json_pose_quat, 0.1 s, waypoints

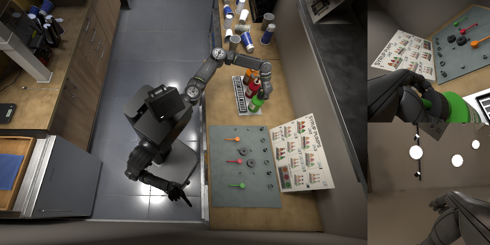R 353 -245 371, 80 -18 57, -57 3 82, 81, tips 13 -10 103, 18 89 104, 3 90 105, -11 90 102, -24 88 86. L 384 586 182, 1 0 -100, -84 54 -1, 46, tips 13 -5 105, 21 -62 106, 4 -65 105, -8 -36 47, -18 -35 42. Base. Camera 381 -273 1275, -25 33 -91, 81 58 -1
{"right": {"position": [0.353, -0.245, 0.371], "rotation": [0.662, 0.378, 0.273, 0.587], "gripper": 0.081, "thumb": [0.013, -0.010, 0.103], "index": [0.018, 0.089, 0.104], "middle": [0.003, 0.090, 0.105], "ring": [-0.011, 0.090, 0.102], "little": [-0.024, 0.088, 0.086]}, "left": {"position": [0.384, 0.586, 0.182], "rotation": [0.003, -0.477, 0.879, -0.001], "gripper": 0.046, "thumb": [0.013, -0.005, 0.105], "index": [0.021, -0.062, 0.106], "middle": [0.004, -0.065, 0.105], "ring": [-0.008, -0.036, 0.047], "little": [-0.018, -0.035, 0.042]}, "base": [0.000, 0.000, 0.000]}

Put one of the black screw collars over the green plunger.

{"right": {"position": [0.352, -0.244, 0.372], "rotation": [0.659, 0.378, 0.277, 0.588]}, "left": {"position": [0.381, 0.587, 0.179], "rotation": [0.001, -0.563, 0.826, 0.003], "gripper": 0.048, "thumb": [0.013, -0.004, 0.105], "index": [0.021, -0.063, 0.106], "middle": [0.005, -0.066, 0.105]}, "base": [0.000, 0.000, -0.001]}
